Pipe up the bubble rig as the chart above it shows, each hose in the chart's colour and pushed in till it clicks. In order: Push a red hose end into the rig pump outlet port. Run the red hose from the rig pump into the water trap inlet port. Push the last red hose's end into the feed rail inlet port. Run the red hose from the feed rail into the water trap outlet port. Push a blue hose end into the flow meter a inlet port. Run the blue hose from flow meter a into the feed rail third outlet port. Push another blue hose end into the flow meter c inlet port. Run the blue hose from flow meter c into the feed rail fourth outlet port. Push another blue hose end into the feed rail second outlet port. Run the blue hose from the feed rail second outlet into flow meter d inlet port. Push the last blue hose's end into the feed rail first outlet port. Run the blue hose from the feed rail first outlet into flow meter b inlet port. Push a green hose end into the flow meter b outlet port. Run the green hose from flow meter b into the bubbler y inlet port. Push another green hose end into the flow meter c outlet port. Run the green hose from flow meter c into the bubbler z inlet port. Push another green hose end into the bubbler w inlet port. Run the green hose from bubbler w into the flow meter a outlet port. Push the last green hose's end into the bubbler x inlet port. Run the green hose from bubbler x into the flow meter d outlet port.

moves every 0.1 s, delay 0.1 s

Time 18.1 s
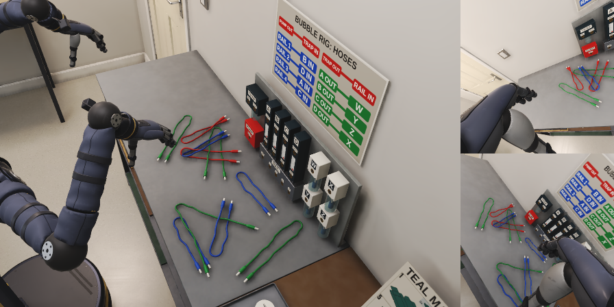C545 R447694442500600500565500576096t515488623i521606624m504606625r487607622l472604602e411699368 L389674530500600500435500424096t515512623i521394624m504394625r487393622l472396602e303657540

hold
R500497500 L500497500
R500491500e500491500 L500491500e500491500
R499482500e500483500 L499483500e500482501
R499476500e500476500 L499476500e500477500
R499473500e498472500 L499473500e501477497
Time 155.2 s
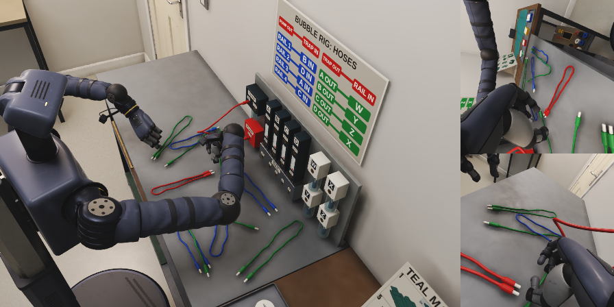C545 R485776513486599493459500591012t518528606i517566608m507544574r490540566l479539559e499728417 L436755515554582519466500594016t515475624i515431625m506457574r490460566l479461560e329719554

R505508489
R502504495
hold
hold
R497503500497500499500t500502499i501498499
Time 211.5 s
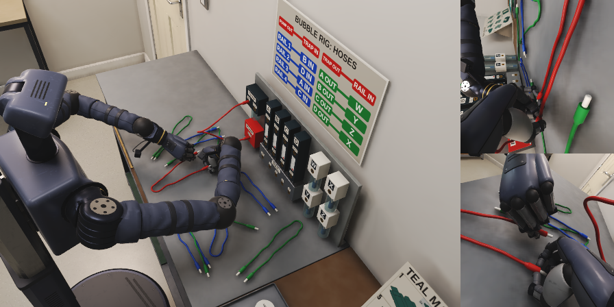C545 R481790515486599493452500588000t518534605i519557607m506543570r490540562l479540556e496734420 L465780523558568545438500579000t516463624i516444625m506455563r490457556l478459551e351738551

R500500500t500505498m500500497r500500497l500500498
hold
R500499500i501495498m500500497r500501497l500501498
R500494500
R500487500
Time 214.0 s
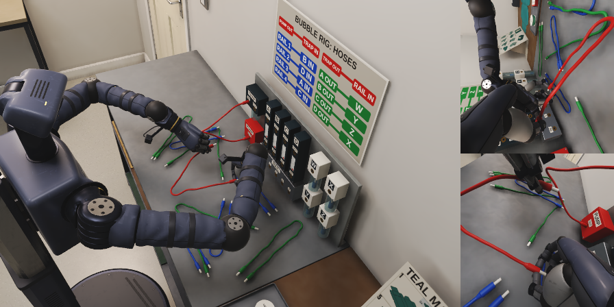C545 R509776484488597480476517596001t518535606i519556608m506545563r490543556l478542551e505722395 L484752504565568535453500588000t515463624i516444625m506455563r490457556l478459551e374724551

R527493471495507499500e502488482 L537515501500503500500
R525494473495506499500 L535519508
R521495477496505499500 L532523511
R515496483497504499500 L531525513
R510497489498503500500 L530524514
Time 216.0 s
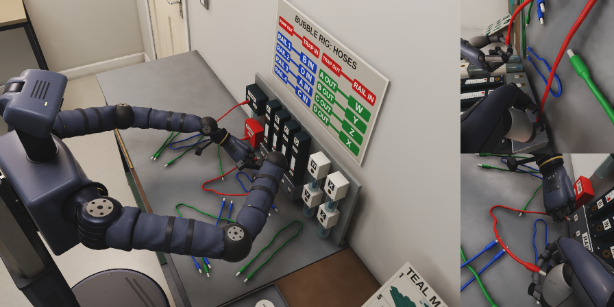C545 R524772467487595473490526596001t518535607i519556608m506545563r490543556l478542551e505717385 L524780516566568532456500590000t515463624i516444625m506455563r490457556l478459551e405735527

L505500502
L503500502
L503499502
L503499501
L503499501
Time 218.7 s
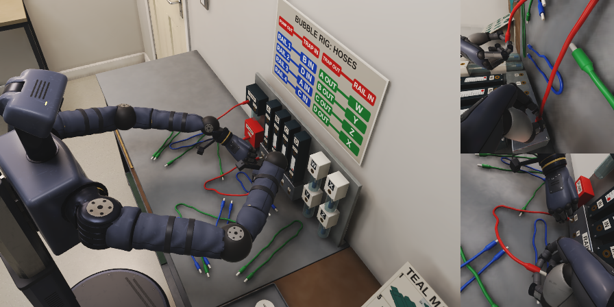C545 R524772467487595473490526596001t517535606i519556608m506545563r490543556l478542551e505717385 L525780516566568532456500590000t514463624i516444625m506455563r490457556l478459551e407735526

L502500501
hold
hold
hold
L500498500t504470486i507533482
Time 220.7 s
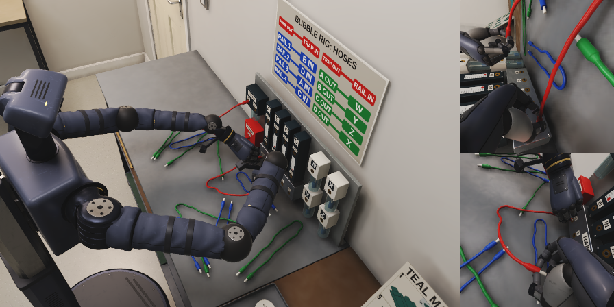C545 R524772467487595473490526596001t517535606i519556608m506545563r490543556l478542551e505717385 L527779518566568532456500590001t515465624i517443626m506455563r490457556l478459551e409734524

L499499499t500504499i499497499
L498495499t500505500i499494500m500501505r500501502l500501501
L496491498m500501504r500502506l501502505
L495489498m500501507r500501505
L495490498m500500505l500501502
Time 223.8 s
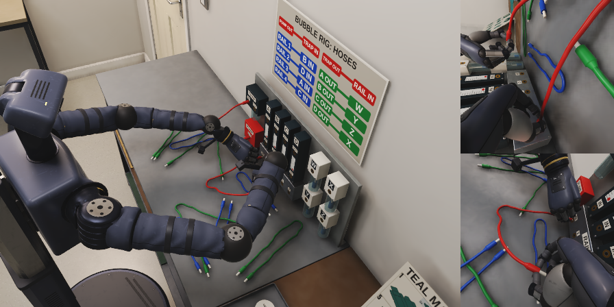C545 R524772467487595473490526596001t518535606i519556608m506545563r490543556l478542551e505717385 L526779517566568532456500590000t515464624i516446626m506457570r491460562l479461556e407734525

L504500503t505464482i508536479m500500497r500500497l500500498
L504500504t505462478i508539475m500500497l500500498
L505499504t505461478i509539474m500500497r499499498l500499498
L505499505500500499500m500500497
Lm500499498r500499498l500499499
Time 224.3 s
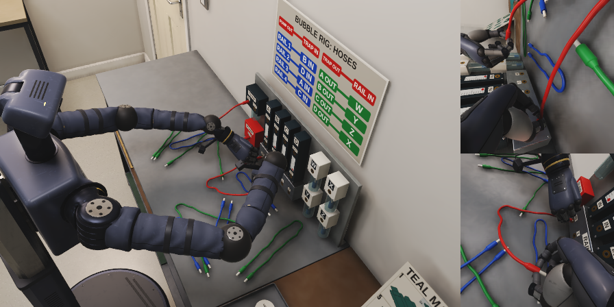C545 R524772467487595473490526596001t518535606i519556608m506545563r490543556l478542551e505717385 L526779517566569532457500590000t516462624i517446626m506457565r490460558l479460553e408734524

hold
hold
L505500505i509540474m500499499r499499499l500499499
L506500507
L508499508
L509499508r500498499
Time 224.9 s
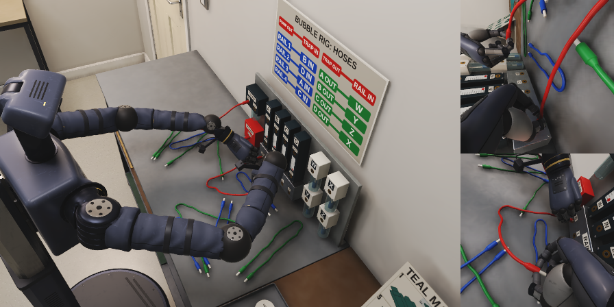C545 R524772467487595473490526596001t518535606i519556608m506545563r490543556l478542551e505717385 L526779517566569531457500590000t516461624i517446626m506455563r490458556l478458551e409734524

L508500507
L509499509
L510499510e508492493
L510499510e508492495
L511499510e507494494
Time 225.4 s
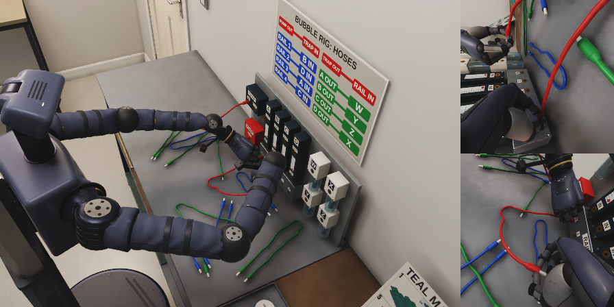C545 R523772467487595473490526596001t518535606i519556608m506545563r490543556l478542551e505717385 L527779518566569530458501591000t516461624i517446626m506455563r490457555l478458551e411733522

hold
hold
L504499505t504462479
L498499501t502472486i505529483m500501502r500501502l500501501
L496500499t500493496i501507495m500501504r500502506l500501503
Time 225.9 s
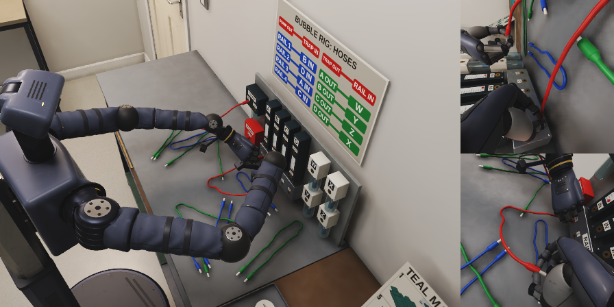C545 R523772467487595473490526596001t518535606i519556608m506545563r490543556l478542551e505717385 L527779518566569531457500590000t517461624i517446626m506455563r490457555l478458551e410732523

L495499498t499508500i499490499m500503508r500501506l501503506
L496499497t499511501i498489500m500501508r500502507l501502507
L496497497t500512502i498489501m500500506r500501505
L495492498t500505501i499495501m500499503r500501503
L491486496i500499500
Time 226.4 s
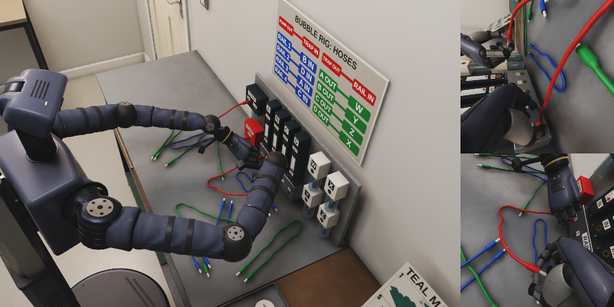C545 R524772467487595473490526596001t518535606i519556608m506545563r490543556l478542551e505717385 L526779517566568532456500590010t515471624i515435625m507457573r490460565l479461559e407732526

L484478493i500501500r500500501
L476472489t500499500
L469469486e478470529
L465470483e475472527
L463470482e475476523
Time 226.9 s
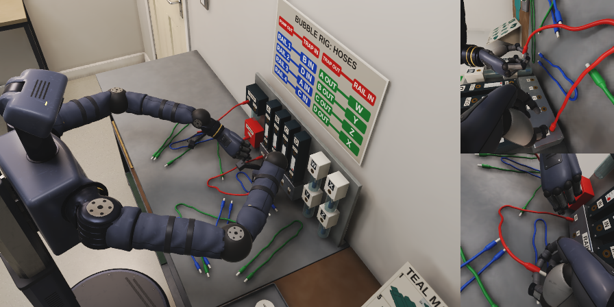C545 R524772467487595473490526596001t518535606i519556608m506545563r490543556l478542551e505717385 L516767512566568532456500590012t515472625i515434626m507456574r490460566l479461559e399722538

L463470482
L462472482
L462475482
L465482483
L471490486
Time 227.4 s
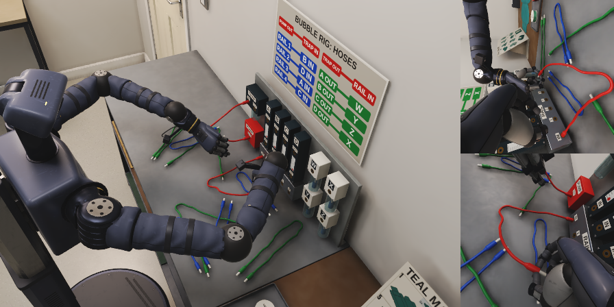C545 R524772467487595473490526596001t518535606i519556608m506545563r490543556l478542551e505717385 L495752502566568532456500590012t515472625i515434626m507456574r490460566l479461559e386713548

L479496490
L486499493
L493500496
hold
hold
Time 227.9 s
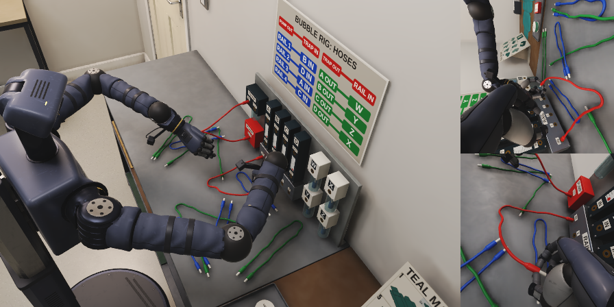C545 R524772467487595473490526596001t518535606i519556608m506545563r490543556l478542551e505717385 L485749497566568532456500590012t515472625i515434626m507456574r490460566l479461559e380714551

hold
R497500505501499500500 L500504504
R493500512502497500500 L500508508
R488500520503495500500 L500513514
R484499527504494501500 L500516518
R480499533506492501500 L500517519
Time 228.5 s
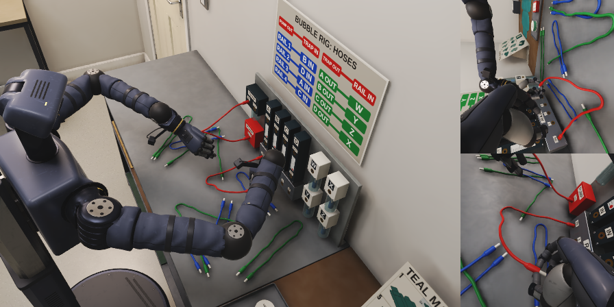C545 R521772472488596475486523596001t518535606i519556608m506545563r490543556l478542551e505718388 L485752500566568532456500590012t515472625i515434626m507456574r490460566l479461559e378715551

R477499538507491501500 L500515517
R476499540507491502500e498504529 L500512513
R476499541507491502500 L500508509
R477499541507491502500 L500504504
R477499539507491502500
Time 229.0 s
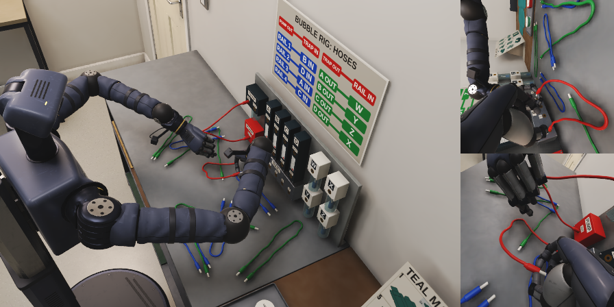C545 R510772492488598484470512595001t518535606i519556608m506545563r490543556l478542551e504721402 L485759508566568532457500590012t515472625i515434626m507456574r490460566l479461559e375717552

R480499533506492502500
R484499527505493502500
R488500520504495501500
R492500513503497501500
hold
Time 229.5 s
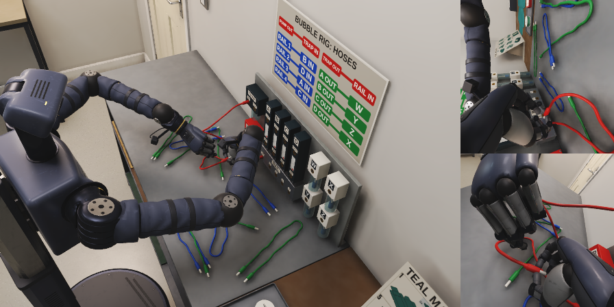C545 R500772509486599492457501590001t517535606i519556608m506545563r490543556l478542551e500724416 L485760509566568532456500590012t515472625i515434626m507456574r490460566l479461559e375717552

R499500501500500500500
hold
hold
L502503499501500498500
L506506497502500496500
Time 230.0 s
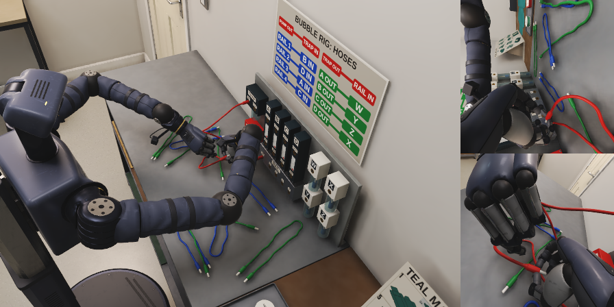C545 R499772511486599493456500590001t517535606i519556608m506545563r490543556l478542551e500725417 L486760509566568532456500590012t515472625i515434626m507456574r490460566l479461559e375717552

L511510495503499494500
L515513495504498492500
L515516497503499492500
L513517499502500494500
L508513501502500497500
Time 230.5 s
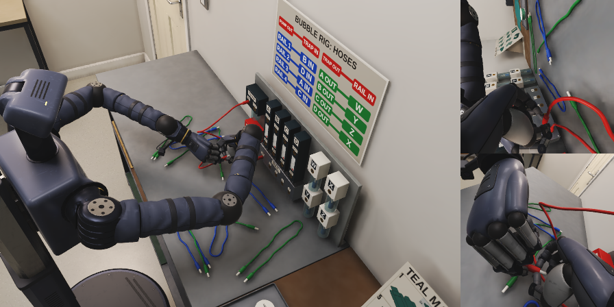C545 R499772511486599493456500590001t517535606i519556608m506545563r490543556l478542551e500725417 L492766507573558536455500589012t515472625i515434626m507456574r490460566l479461559e378727549

L504508501
hold
L500501500
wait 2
Lt500495500i501506500
L500499500
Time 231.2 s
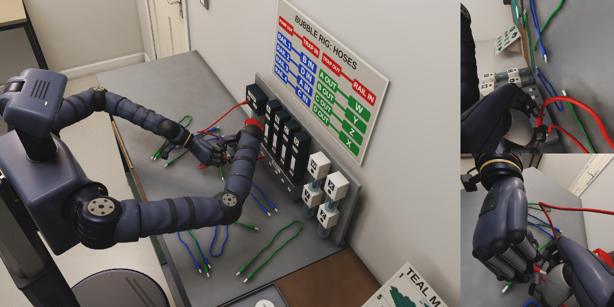C545 R499772511486599493456500590001t517535606i519556608m506545563r490543556l478542551e500725417 L494769507574556537455500589011t515472625i515434626m507456574r490460566l479461559e379731547

Lt500495500i501506500
Lt500495500i500506500
L500500500t500495500i500506500
Lt500497500i500501500
Lt500495498i501506498r500500499
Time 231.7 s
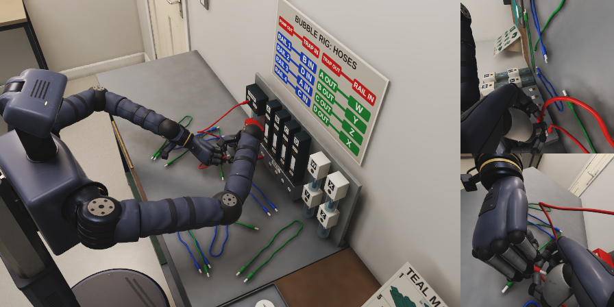C545 R499772511486599493456500590001t517535606i519556608m506545563r490543556l478542551e500725417 L494769507574556537455500589001t515465625i516441627m507456574r490460566l479461559e379731547

Lt500491497i502511496m500500498r500500497l500499498
Lt500489496i502513495m500500497l501500497
Lm500500497r500500497l501499497
Lm500500497r500500497l501499498
Li502511496m500500497r500500497l500500498
Lm500500497r500500497l500500498
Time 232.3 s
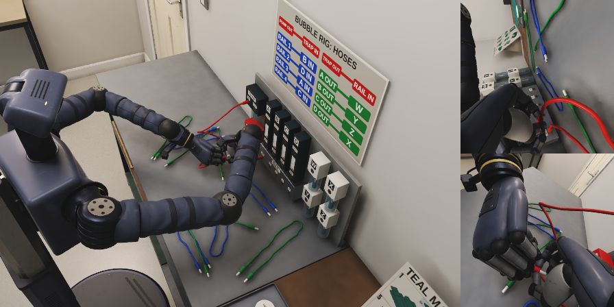C545 R499772511486599493456500590001t517535606i519556608m506545563r490543556l478542551e500725417 L494769507574556537455500589000t515465624i516443626m507456570r490460562l479460556e379731547

hold
Lm500500497r500499497l500499498
hold
Lm500500497l500499498
Lm500500497r500499498
hold
Lt502482494i503518493m500499500r499499500
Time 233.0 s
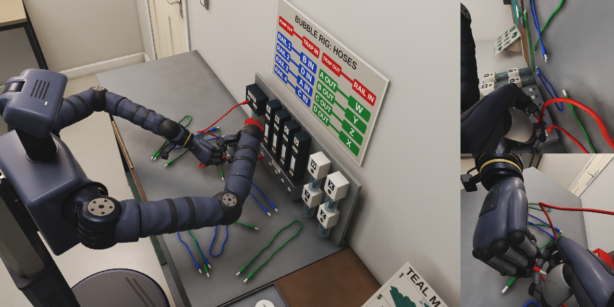C545 R499772511486599493456500590001t517535606i519556608m506545563r490543556l478542551e500725417 L494769507574556537455500589000t515465624i516443626m507456564r490459557l478459552e379731547

Lt503474488i505526487
Lt503473488i505527487m500499500r500499500
Lt503473488i505528486r500499499
Lm500500499
hold
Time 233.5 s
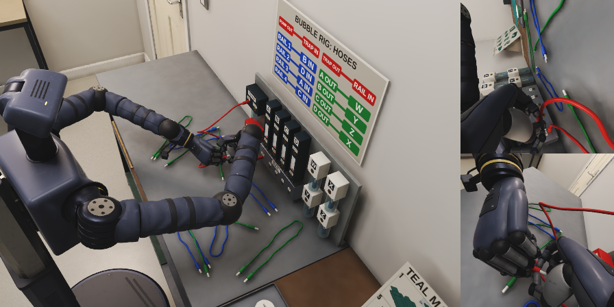C545 R499772511486599493456500590001t517535606i519556608m506545563r490543556l478542551e500725417 L494769508574556537455500589000t515463624i517443625m507455563r490457556l478459551e379731547

hold
Lt501486495i502515494
Lt499500500i499500500
Lt500501500i500499500
Lt500502500i500498500
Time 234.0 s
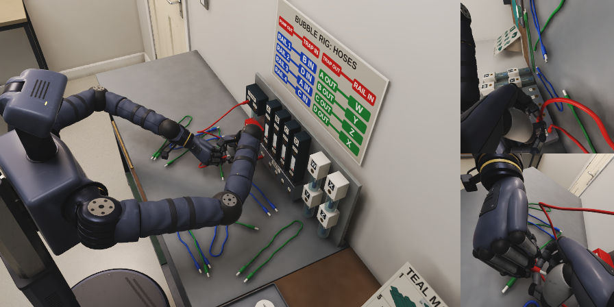C545 R499772511486599493456500590001t517535606i519556608m506545563r490543556l478542551e500725417 L494769507574556537455500589001t515465624i516442626m507455563r490457556l478459551e379731547

Lt500503500i500497500
L500500500t500506500i499494500m500500502r500501502l500501502
Lt500506500m500503504r500502504l500501504
Lt500504500m500501507r500501503l500501503
Lm500500504r500501506l501501505
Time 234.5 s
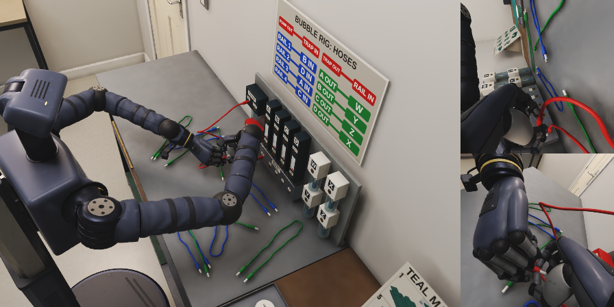C545 R499772511486599493456500590001t517535606i519556608m506545563r490543556l478542551e500725417 L494769507574556537455500589011t515472624i516435626m507457567r490459560l478460555e379731547

Lm500500502
Lm499500502r500501505l501501504
Lr500500502l500500502
Lm500500502r500500501
Lm500500502
L498496499m500500502
L494490498m500500502
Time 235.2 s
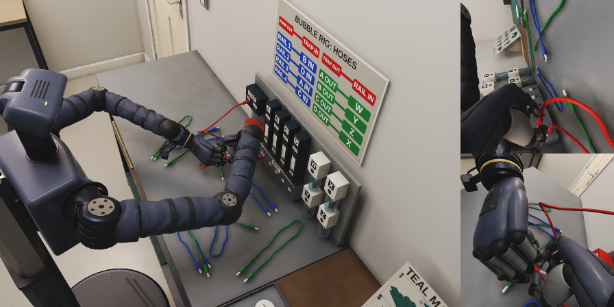C545 R499772511486599493456500590001t517535606i519556608m506545563r490543556l478542551e500725417 L494769507574556537455500589012t515472624i516434626m506457571r490460565l478461560e379731547

L488485499m500500502
L482484501
L481485503
L486490504
L492495502
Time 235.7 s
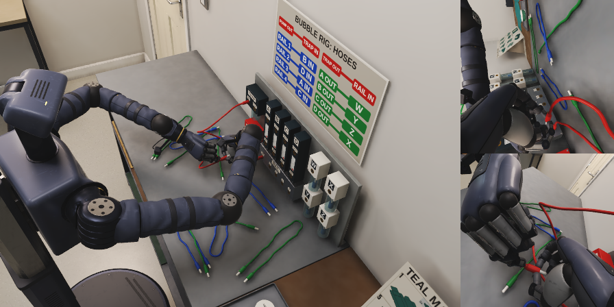C545 R499772511486599493456500590001t517535606i519556608m506545563r490543556l478542551e500725417 L488762507574556537455500589011t515472624i516434626m506457574r490460565l478461560e373728550

L497498500
hold
hold
hold
L503503499
L508505498
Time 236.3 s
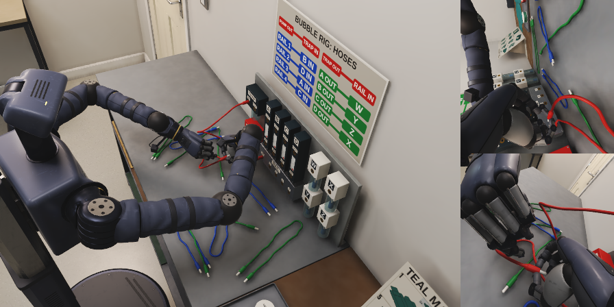C545 R499772511486599493456500590001t517535606i519556608m506545563r490543556l478542551e500725417 L486761508574556537455500589011t515472624i516434626m506457574r490460565l478461560e372727551

L513509496
L516512495500500499500
L515514498
L511513501
L506510502
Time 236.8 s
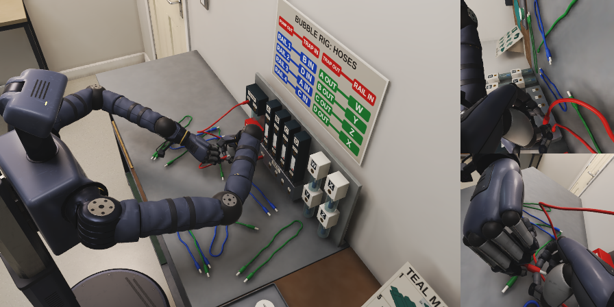C545 R499772511486599493456500590001t517535606i519556608m506545563r490543556l478542551e500725417 L492766507574556537455500589011t515472624i516434626m506457574r490460565l478461560e377730548

L503506501
hold
hold
hold
L500499501t500495500i500507499
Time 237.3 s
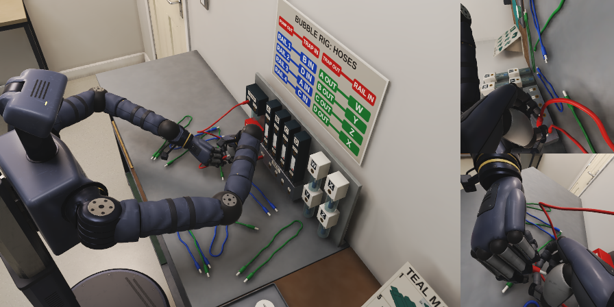C545 R499772511486599493456500590001t517535606i519556608m506545563r490543556l478542551e500725417 L494769507574556537455500589011t515472624i516434626m506457574r490460565l478461560e378732547

L501499501
Lt500495500i501506500
Lt500496500i501504500
Lt500496500i501505500
Lt499496500i499500500
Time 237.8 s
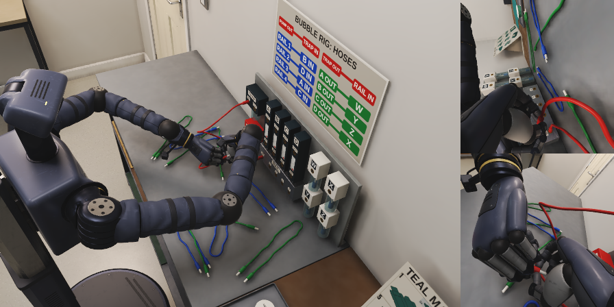C545 R499772511486599493456500590001t517535606i519556608m506545563r490543556l478542551e500725417 L494769507574556537455500589002t516466625i516442626m506457574r490460565l478461560e379731547

Lt500497499i500504499
Lt500493498i501509497m500500498r500500498l501500498
Lt500490496i502513495m500500497r500500497
Li502511496m500500497r500500497l501500497
Lt501486495i503514495m500500497r500500497
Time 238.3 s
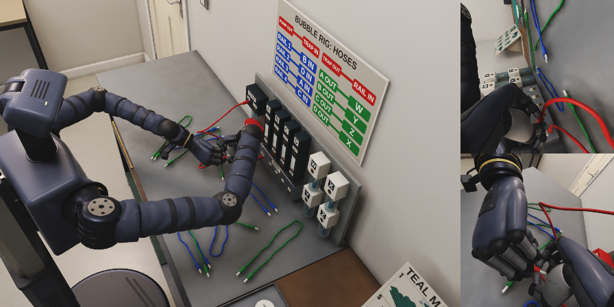C545 R499772511486599493456500590001t517535606i519556608m506545563r490543556l478542551e500725417 L494769507574556537455500589000t515465624i516443625m506457571r490460563l479461557e379731547

Lt502477491i504522490m500500497r500500497l500500498
Lt503472488i505527487m500500497r500500497l500500498
Li504528486m500500497r500500497l501499498
Lm500500497r500499497l501499498
Lm500500497l500499498
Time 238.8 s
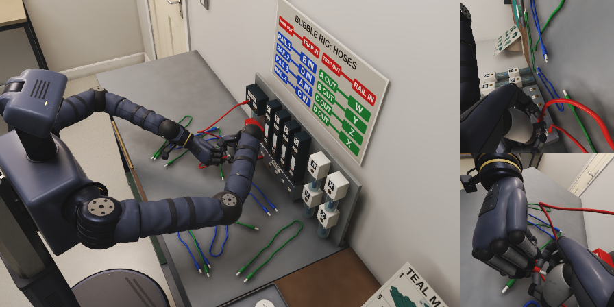C545 R499772511486599493456500590001t517534607i519556608m506545563r490543556l478542551e500725417 L494769507574556537455500589000t515464624i516444625m506457567r490460559l479460554e379731547

hold
Rt501506497i501495497 Lm500499498r499499498l500499498
Rt500502499i500498499
Rt500499500i500501500
Rt500498500i500502500 Lm500499499r500498499l500499499
Rt500496501i500503500
